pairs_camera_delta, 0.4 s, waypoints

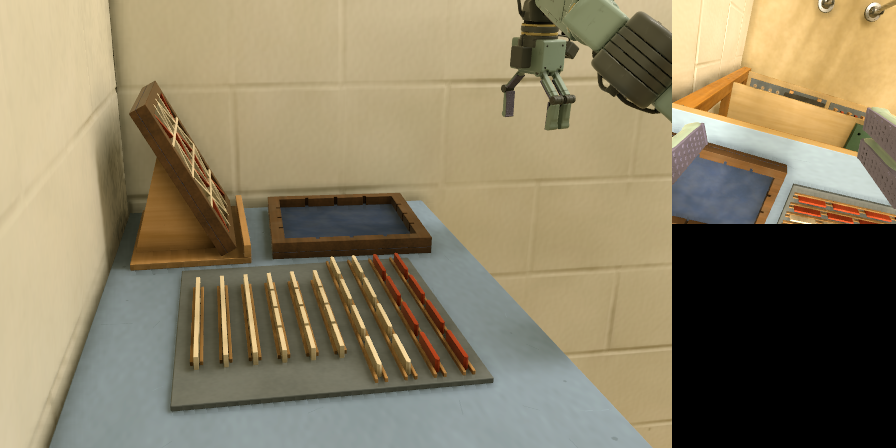R 351 -183 1304, -1 95 32, 43 29 -85, 120. Base. Camera 1281, 0 -95 -32

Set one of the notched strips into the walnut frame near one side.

position x=-2 y=+1 z=+0 rotation rx=+0.0 ry=+0.0 rz=-0.2 | base forward=+68 left=-33 turn_left=-1.5
